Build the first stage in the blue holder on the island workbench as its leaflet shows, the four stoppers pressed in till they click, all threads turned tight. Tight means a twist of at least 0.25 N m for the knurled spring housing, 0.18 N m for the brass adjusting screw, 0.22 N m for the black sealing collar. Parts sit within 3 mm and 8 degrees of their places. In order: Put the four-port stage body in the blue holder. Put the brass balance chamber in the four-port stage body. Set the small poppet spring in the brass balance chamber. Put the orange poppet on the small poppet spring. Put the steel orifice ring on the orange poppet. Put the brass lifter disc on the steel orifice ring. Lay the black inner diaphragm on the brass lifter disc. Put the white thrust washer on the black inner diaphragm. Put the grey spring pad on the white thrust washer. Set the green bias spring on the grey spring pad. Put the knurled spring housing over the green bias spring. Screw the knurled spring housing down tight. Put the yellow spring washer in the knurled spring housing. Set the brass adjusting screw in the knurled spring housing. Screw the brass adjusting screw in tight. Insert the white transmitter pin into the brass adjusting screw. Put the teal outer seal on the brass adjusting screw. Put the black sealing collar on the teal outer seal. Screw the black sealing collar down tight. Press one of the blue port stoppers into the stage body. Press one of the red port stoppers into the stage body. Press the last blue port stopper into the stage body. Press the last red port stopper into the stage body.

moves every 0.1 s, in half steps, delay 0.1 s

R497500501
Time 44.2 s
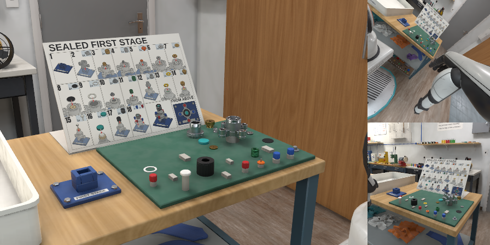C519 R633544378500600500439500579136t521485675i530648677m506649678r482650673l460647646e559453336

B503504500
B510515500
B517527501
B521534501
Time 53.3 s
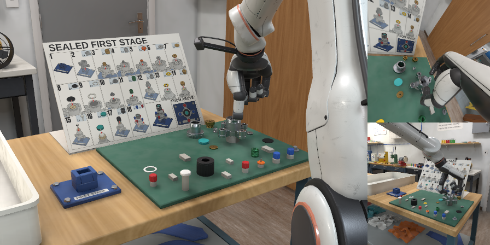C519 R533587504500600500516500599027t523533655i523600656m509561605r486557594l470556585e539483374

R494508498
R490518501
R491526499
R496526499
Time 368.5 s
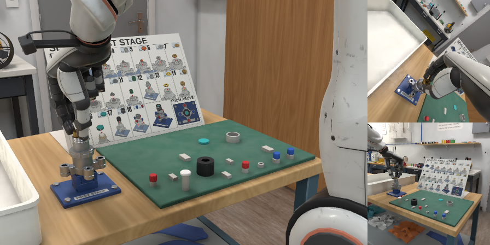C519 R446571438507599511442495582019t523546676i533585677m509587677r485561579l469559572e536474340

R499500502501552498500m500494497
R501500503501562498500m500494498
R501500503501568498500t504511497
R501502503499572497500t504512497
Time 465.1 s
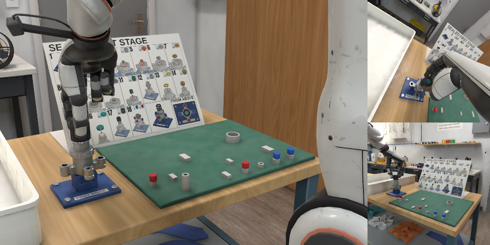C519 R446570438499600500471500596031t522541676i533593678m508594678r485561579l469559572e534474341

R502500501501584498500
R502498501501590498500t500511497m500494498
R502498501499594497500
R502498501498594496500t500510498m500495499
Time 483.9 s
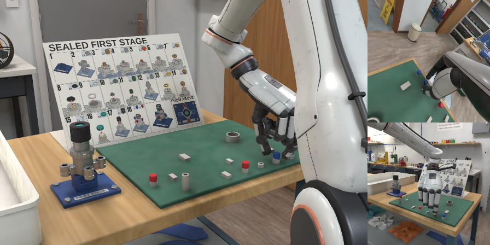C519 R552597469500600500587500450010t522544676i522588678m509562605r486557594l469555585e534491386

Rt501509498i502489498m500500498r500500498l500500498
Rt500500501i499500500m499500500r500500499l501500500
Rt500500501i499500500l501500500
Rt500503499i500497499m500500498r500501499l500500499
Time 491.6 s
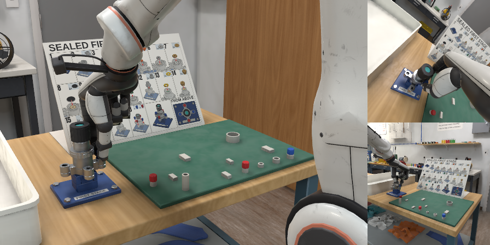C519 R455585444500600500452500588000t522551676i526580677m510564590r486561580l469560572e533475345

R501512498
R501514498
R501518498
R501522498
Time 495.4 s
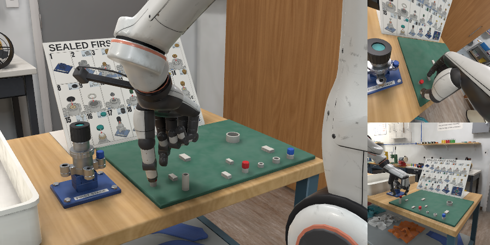C519 R485592439500600499527501596029t521531677i522602678m509561605r486557594l470555584e539474338

R484522506t500509500i500491500
R487526505t500512500i500488500
R496520502502500501500t500502500i500496500
R501510498t501508498i501492498m500500499r500500498l500501499
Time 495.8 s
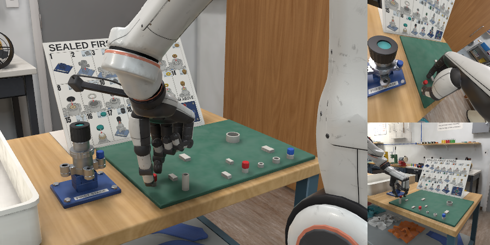C519 R482596440500600499527501596014t521541677i522593678m509561605r486557594l470555584e536474341

R501502498t500501500i500497500m500501500r499500500l500500501
Rt500503500l500500501
Rt499498501i499501501r500500501l500500501
Rt501509498i501491498m500500497r500501497l500501497
Rt500504500i500495500m500500501r501500500l501500500
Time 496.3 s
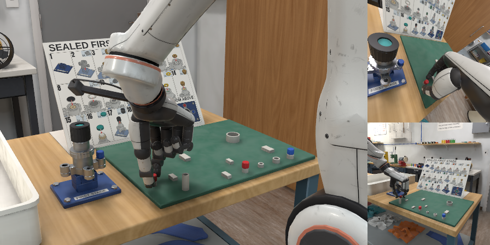C519 R482597440500600499526501596011t522543677i522590678m509562605r485557594l470555585e535474342

Rt500504500i500496500r500500501
Ri500498501
Rt499503500i500496500
Ri500495500
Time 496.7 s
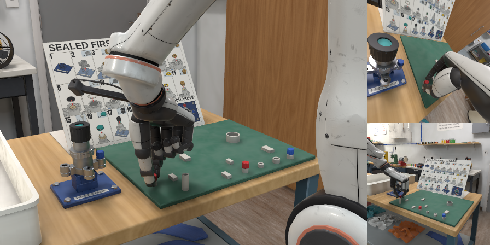C519 R482597440500600499526501596004t522548676i522584678m509562606r486557594l470555585e535474342

Rt500504500i500500499
Rt501503499i501494498m500500499r500500499l500500499
Rt501510497i502488496m500500495r500500496l500500497
Rt501515495i503482494l501500496
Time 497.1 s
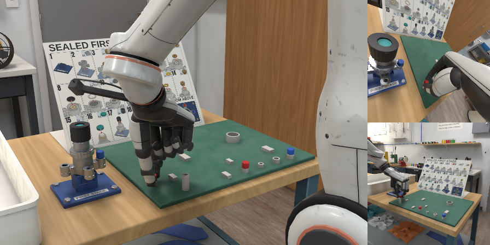C519 R482597440500600499526501596001t522550676i522583678m509562605r486557594l470555584e535474342

Rt501516495m500500495r500500496l501501496
Ri503483494m500500496r500500496l501501496
Rm500500496r500500496l501501496
Rm500500496r500501496l500501497
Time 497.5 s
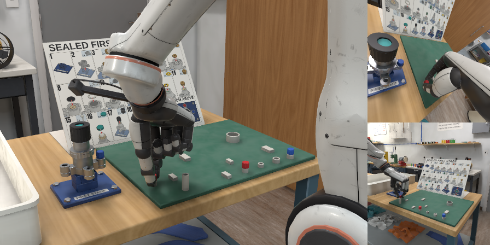C519 R482597440500600499526500596000t521551676i523581678m509563599r486557589l470556580e535474342

Rm500500496r500501496l500501497
R501496498m500500496r500501496l500501497
R501486498m500500496r500501496l500501497
R501472498m500500496l500501497
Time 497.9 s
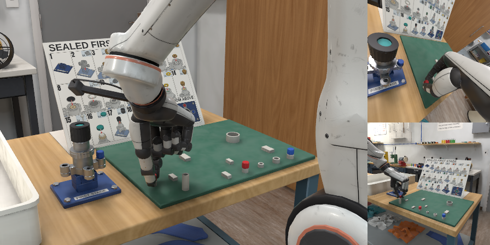C519 R482597440500600499526500596000t521551676i523581678m509563595r486558584l470558575e535474342

R498462499500502500500m500501496r499502498l500501498
R492458497500508500500
R471456490500528500500
R445456482498548499500t502516495r500502499
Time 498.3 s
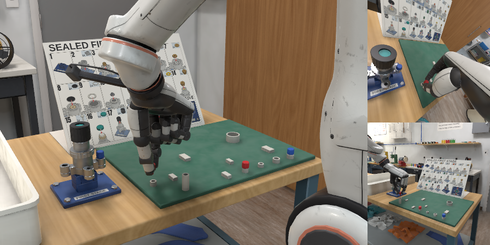C519 R481589439500600500529500596000t521551676i523581678m509564590r486559580l469559573e537474339

R425462476498560499500
R415472472498564499500
R412480472498564499500
R414488474498562499500
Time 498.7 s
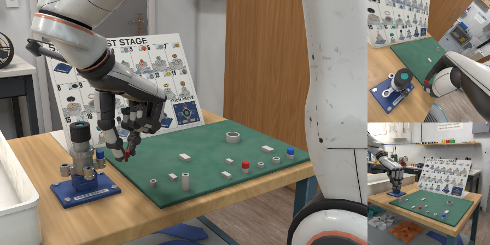C519 R467581435500600501565500576000t522551676i523581678m509564590r486561580l469559572e525476347

R433502481496546499500
R457512493497526501500
R479510498497512501500
hold
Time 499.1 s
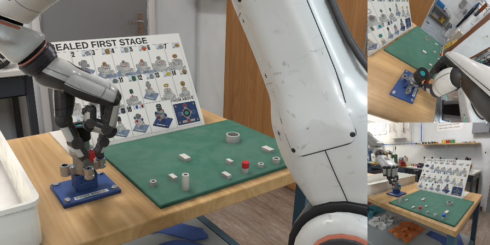C519 R452580431501600501587499549000t522551676i523581678m509564589r486561580l469559572e508483356

R503500499499500502500
R504498501
hold
hold
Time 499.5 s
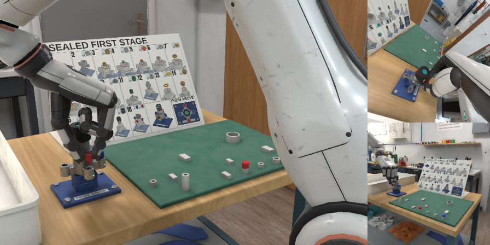C519 R451581430501600500588499547000t522551676i523581678m509564589r486561580l469559572e507484357

hold
R502500501
R502502501
R502502501
R503502499
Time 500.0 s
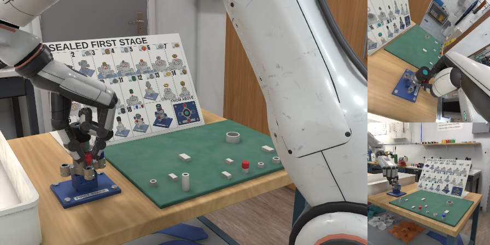C519 R451582431500600500588500547000t522551676i523581678m509564589r486561580l469559572e507484357

R503504499
R503504499
R503502499
R501502498
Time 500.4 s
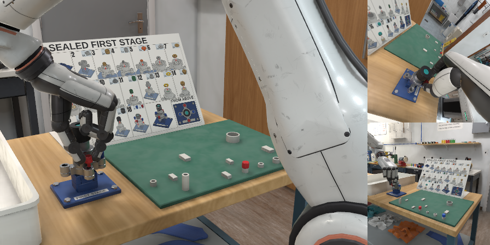C519 R451583431500600500588500547000t522551676i523581678m509564589r486561580l469559572e507484357

R501504498
R503504499
R503502499
R503504499
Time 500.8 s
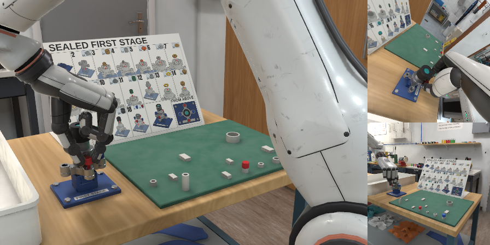C519 R451583431500600500588500547000t522551676i523581678m509564589r486561580l469559572e506484357

R502506501
R502504501
hold
R503500499
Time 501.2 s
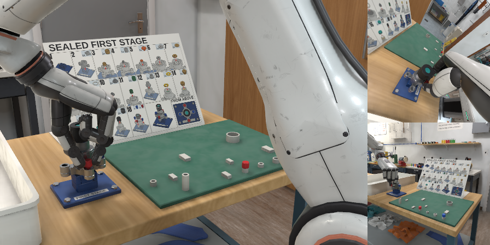C519 R451585431500600500588500547000t521551676i523581678m509564589r486561580l469559572e506485358

Rt503516495
hold
hold
Rt504525491i504476491
